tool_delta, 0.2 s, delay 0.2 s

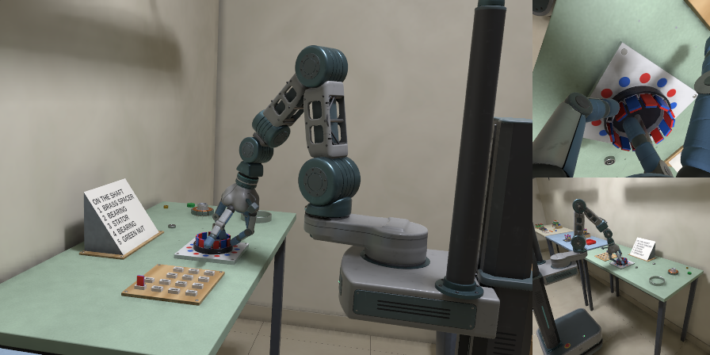R -85 403 1378, -25 96 11, -88 -28 40, 14, tips 0 -17 157, 121 0 140, 0 17 157, -121 0 141. Base. Camera 456, 1 16 99, 100 -5 0

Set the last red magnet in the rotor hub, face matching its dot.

R530511476502498509501t500500500i502500498m500500500r497500496 B500500500
